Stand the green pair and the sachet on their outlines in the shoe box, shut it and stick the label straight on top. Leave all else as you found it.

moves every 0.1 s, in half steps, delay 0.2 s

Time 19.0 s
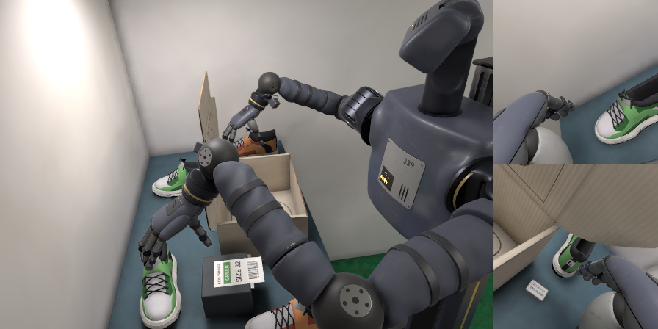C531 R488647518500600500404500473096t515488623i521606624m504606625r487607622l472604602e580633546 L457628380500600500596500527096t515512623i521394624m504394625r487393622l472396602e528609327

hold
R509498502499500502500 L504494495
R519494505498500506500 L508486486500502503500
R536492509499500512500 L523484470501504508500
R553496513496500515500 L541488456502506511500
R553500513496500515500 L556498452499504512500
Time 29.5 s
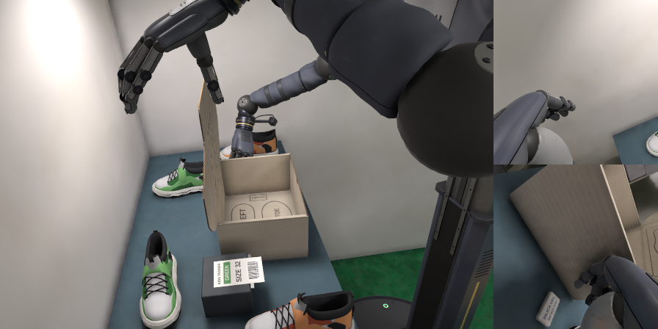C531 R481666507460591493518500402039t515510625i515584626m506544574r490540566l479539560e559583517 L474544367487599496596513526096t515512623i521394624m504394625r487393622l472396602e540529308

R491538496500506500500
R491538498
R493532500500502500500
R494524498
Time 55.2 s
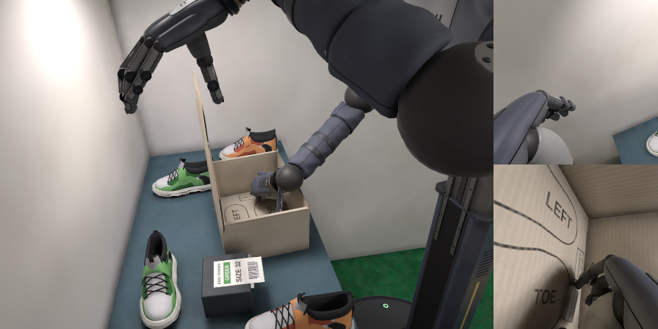C531 R506675481524578558407501537037t515511624i515583625m506544574r490540566l479539559e575598486 L474544367487599496596513526096t515512623i521394624m504394625r487393622l472396602e540529308

R500496500502500504500
R501494498502500507500
R501496498
hold
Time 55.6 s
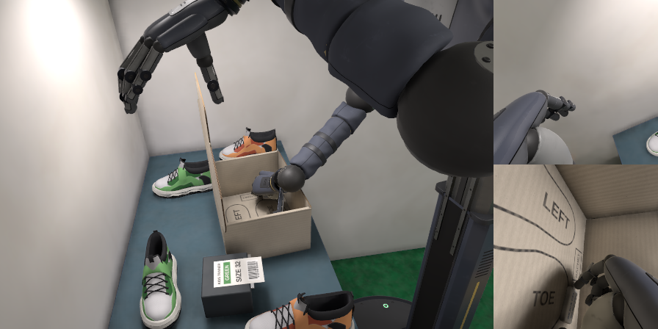C531 R506675481522578559407498537037t515511624i515583625m506544574r490540566l479539559e576598486 L474544367487599496596513526096t515512623i521394624m504394625r487393622l472396602e540529308

hold
hold
R502500507502508501500
R506500512500514503500
R505500516499518502500
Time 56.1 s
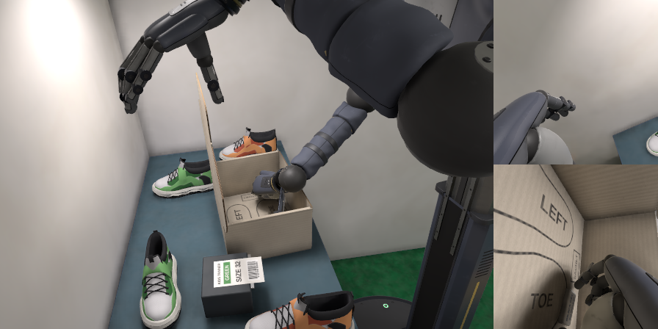C531 R506675481521578559407498537037t515511624i515583625m506544574r490540566l479539559e576598486 L474544367487599496596513526096t515512623i521394624m504394625r487393622l472396602e540529308

R503500520499520502500e485500506
R498500516499514502500e483498512
R494500515497504500500
R488502509497492500500
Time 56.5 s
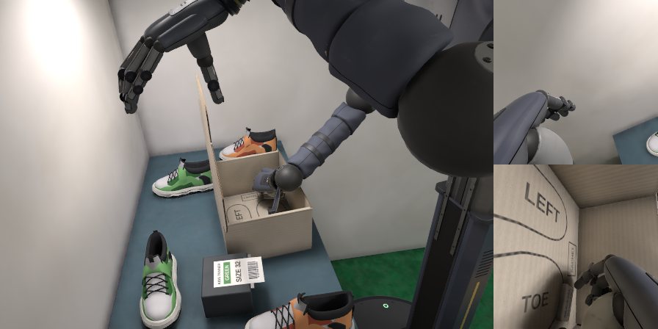C531 R507675484528579555413496550037t515511624i515583625m506544574r490540566l479539559e574598486 L474544367487599497596513526096t515512623i521394624m504394625r487393622l472396602e540529308

R483500502496484502500
R483498499496480502500
R483500499496480502500
R480500500496480502500
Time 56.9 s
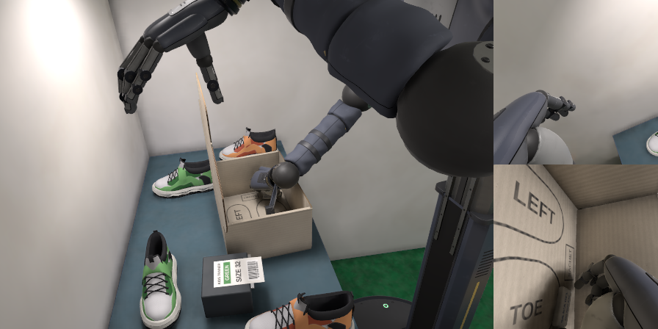C531 R504675486523580555410497544037t515511624i515583625m506544574r490540566l479539559e574597490 L474544367487599496596513526096t515512623i521394624m504394625r487393622l472396602e540529308

R480500500497480500500
R483500499497482500500
R487500500497484500500
R493500500499490502500
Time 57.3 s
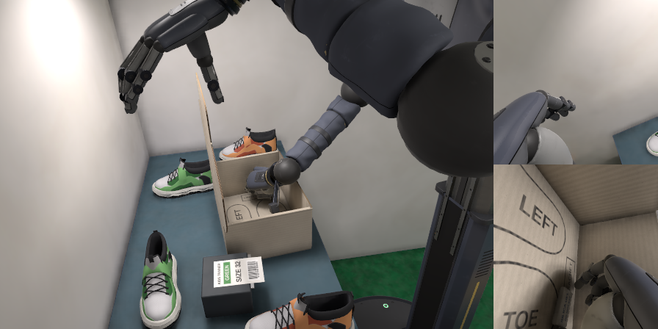C531 R500675486514582556404497529037t515511624i515583625m506544574r490540566l479539559e573596495 L474544367487599496596513526096t515512623i521394624m504394625r487393622l472396602e540529308

hold
hold
hold
R501498496501506498500
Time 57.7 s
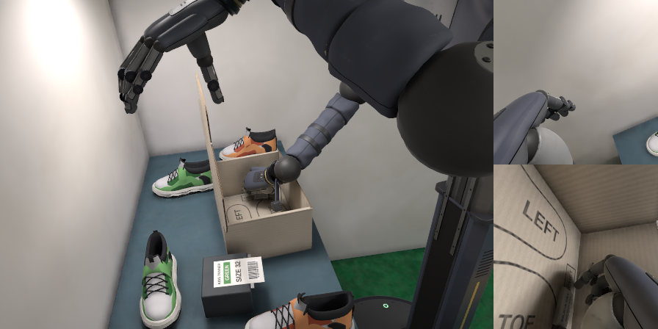C531 R498675486511582556403496524037t515511624i515583625m506544574r490540566l479539559e573595496 L474544367487599496596513526096t515512623i521394624m504394625r487393622l472396602e540529308

R502498491501508498500
R495498494500498500500
R488500499497488500500
R484500501497482500500
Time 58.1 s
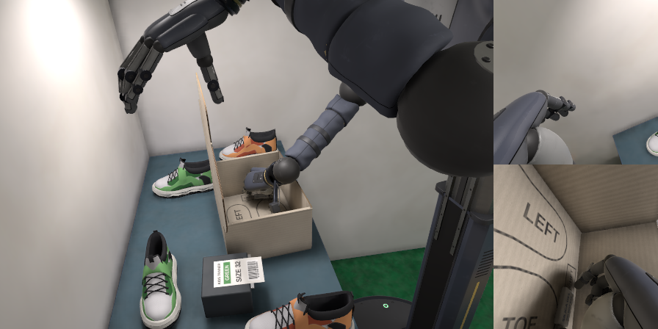C531 R498675484512582556403497525037t515511624i515583625m506544574r490540566l479539559e572596494 L474544367487599496596513526096t515512623i521394624m504394625r487393622l472396602e540529308

R482500504497480500500
R482500504500480500500
R483500502500480500500
R483500502500480500500
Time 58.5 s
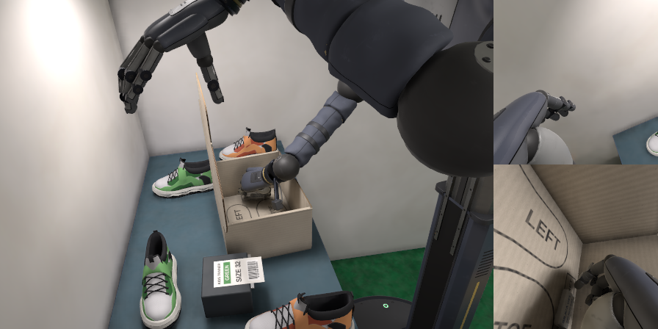C531 R494675485504583556401497511037t515511624i515583625m506544574r490540566l479539559e571594499 L474544367487599496596513526096t515512623i521394624m504394625r487393622l472396602e540529308

R485500504500480500500
R485500504500482500500
R488500503500486500500
R493500500500492500500
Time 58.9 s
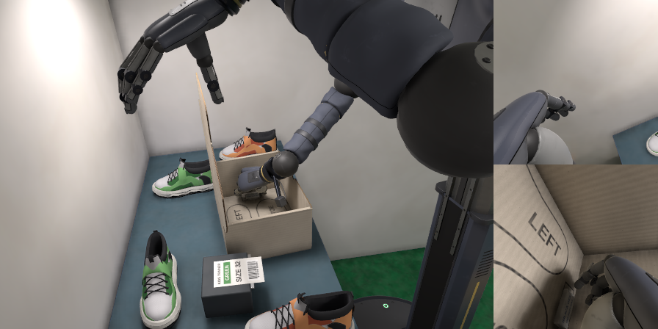C531 R490675486496583556400497496037t515511624i515583625m506544574r490540566l479539559e570592503 L474544367487599497596513526096t515512623i521394624m504394625r487393622l472396602e540529308

hold
R500498500
hold
R500498500
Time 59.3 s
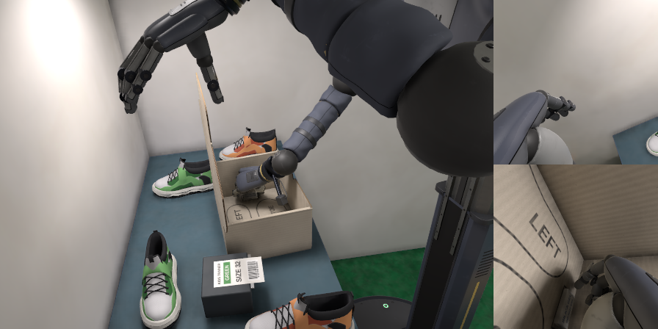C531 R489675485494583556400497493037t515511624i515583625m506544574r490540566l479539559e569592504 L474544367487599496596513526096t515512623i521394624m504394625r487393622l472396602e540529308

R501490498
R502476494
R504452485497500500500
R506430479497498500500e507486528
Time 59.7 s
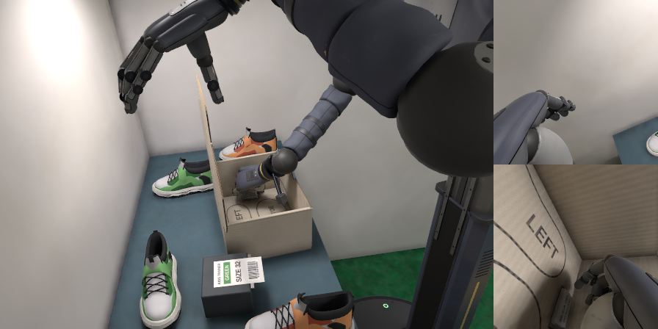C531 R489672485494583556400497493037t515511624i515583625m506544574r490540566l479539559e570592505 L474544367487599496596513526096t515512623i521394624m504394625r487393622l472396602e540529308

R508418476497498500500
R513412477494498501500
R523416483490496500500
R532426487486494499500
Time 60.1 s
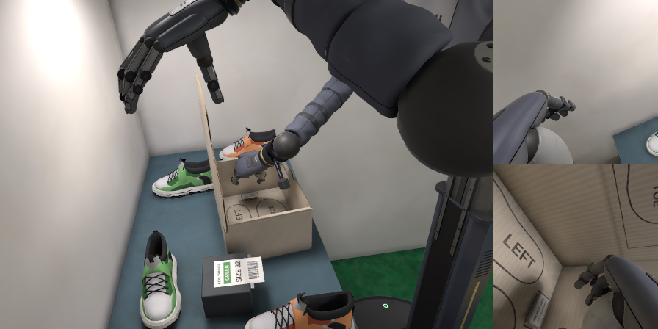C531 R490657480492584553400496492037t515511624i515583625m506544574r490540566l479539559e572589510 L474544367487599496596513526096t515512623i521394624m504394625r487393622l472396602e540529308

R545448497478492499500
R554472508473490499500e536442568
R554480508470488500500
R552476502470486500500
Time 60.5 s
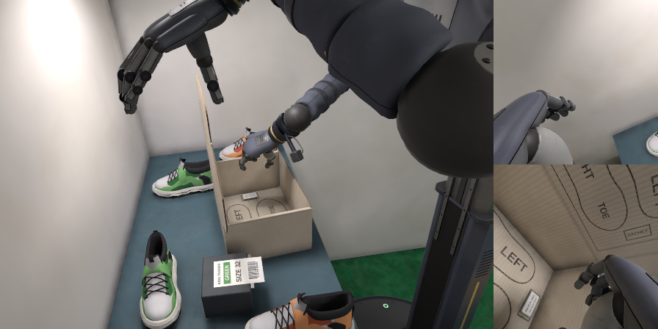C531 R500643478490592538401495486037t515511624i515583625m506544574r490540566l479539559e580579523 L474544367487599497596513526096t515512623i521394624m504394625r487393622l472396602e540529308

R549462495470486500500
R547448491469488501500
R545452494470490500500
R540464497471490498500
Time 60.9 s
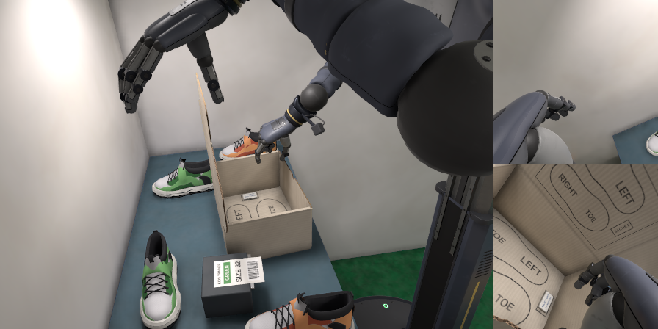C531 R511635477486598514403490477037t515511624i515583625m506544574r490540566l479539559e587562537 L474544367487599497596513526096t515512623i521394624m504394625r487393622l472396602e540529308

R524480501477492500500e512446527
R513494502486496499500
hold
hold
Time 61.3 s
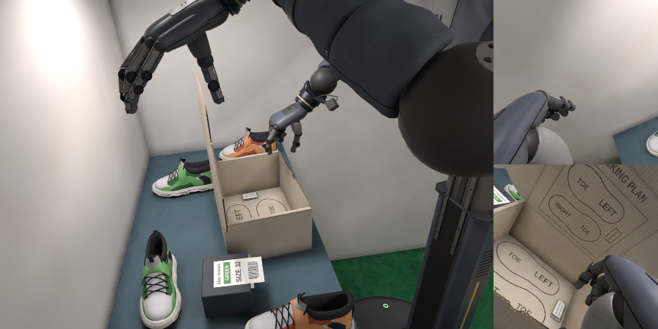C531 R517629476487599496404486474037t515511624i515583625m506544574r490540566l479539559e590550543 L474544367487599496596513526096t515512623i521394624m504394625r487393622l472396602e540529308

R500500500500500500500
hold
hold
B500500495
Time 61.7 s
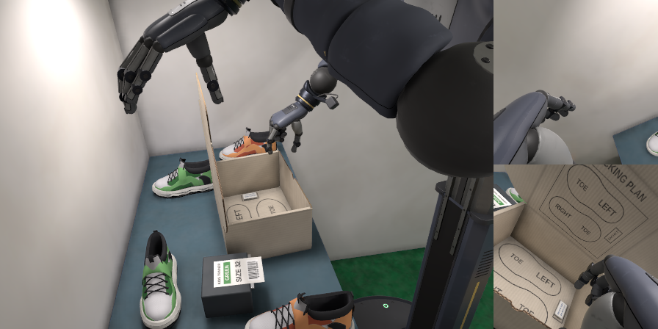C531 R518630476487599496404486474037t515511624i515583625m506544574r490540566l479539559e590550543 L474544367487599496596513526096t515512623i521394624m504394625r487393622l472396602e540529308

B500500486
B500500475
L500500503 B500500465
R500500503 B500500456
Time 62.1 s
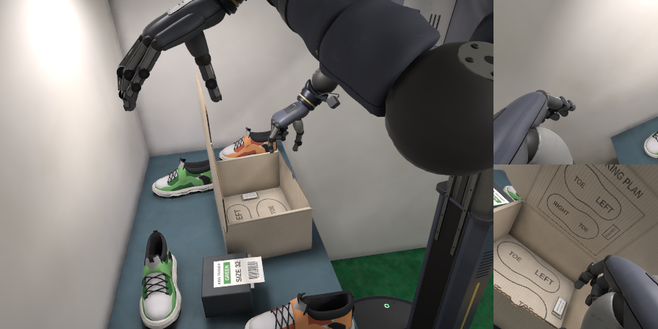C531 R520630479487599497403486478037t515511624i515583625m506544574r490540566l479539559e595550544 L472544372487599497597513523096t515512623i521394624m504394625r487393622l472396602e536529311

L499500504 B500500448
R502500501 B500500442
R502500501 B500500436
B500500430
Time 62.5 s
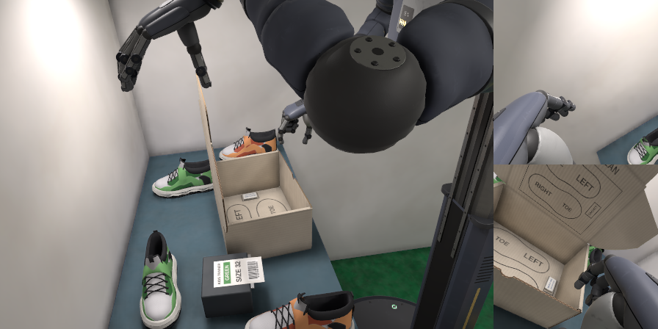C531 R528630490486599498401486491037t515511624i515583625m506544574r490540566l479539559e609550544 L467544390487599499599513510096t515512623i521394624m504394625r487393622l472396602e524529319

L502498501 B500500426
B500500424
B500500422
R503500500 B500500421
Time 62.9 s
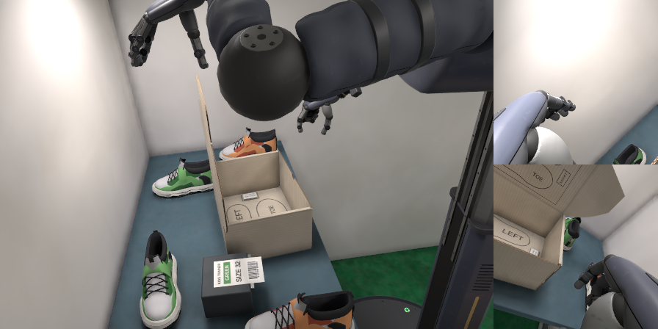C531 R548630507486599502402486515037t515511624i515583625m506544574r490540566l479539559e642550538 L464544425487599502598513485096t515512623i521394624m504394625r487393622l472396602e500529345

B500500423
B500500426
B500500429
B500500434
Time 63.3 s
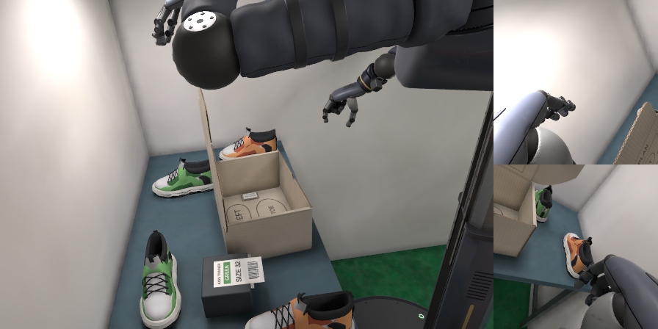C531 R571630518487599505409486538037t515511624i515583625m506544574r490540566l479539559e669550526 L469544459488599505592513462096t515512623i521394624m504394625r487393622l472396602e485529372

B500500440
R498500499 B500500447
L500500497 B500500455
B500500464
